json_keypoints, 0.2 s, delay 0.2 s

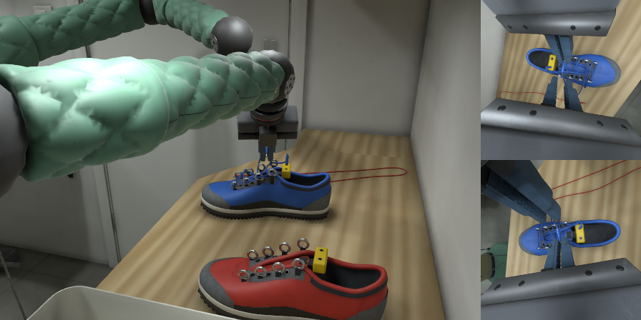R 789 193 145, -5 49 -87, 99 13 1, 4. L 775 243 176, 34 -20 -92, -94 -1 -34, 14. Base. Camera 862 -611 467, -15 91 -38, 99 15 -1
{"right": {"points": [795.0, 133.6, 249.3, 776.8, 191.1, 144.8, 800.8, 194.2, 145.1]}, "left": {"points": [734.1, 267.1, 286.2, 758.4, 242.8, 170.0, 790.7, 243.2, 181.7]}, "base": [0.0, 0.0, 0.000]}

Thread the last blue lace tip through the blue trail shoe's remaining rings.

{"right": {"points": [795.9, 133.9, 249.4, 778.0, 193.1, 146.1, 797.9, 195.8, 146.1]}, "left": {"points": [734.6, 264.4, 283.3, 759.1, 240.0, 167.1, 791.4, 240.5, 178.9]}, "base": [0.0, -0.1, -0.001]}
